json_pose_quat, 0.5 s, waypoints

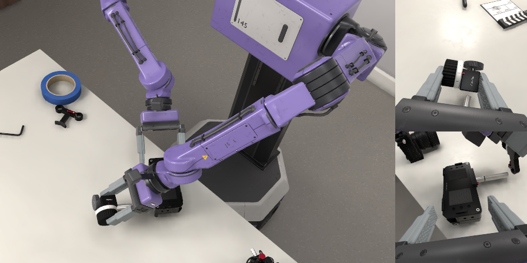R 509 18 820, 53 66 -53, 78 -63 0, 94. L 706 38 843, 64 -40 -65, -51 -86 2, 60. Camera 1055 417 1840, -53 -30 -79, -65 75 14
{"right": {"position": [0.509, 0.018, 0.820], "rotation": [0.208, -0.790, -0.378, -0.436], "gripper": 0.094}, "left": {"position": [0.706, 0.038, 0.843], "rotation": [0.120, 0.876, -0.239, 0.400], "gripper": 0.060}}

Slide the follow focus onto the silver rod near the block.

{"right": {"position": [0.514, 0.024, 0.815], "rotation": [0.208, -0.790, -0.377, -0.437], "gripper": 0.054}, "left": {"position": [0.704, 0.040, 0.837], "rotation": [0.121, 0.876, -0.238, 0.401], "gripper": 0.050}}
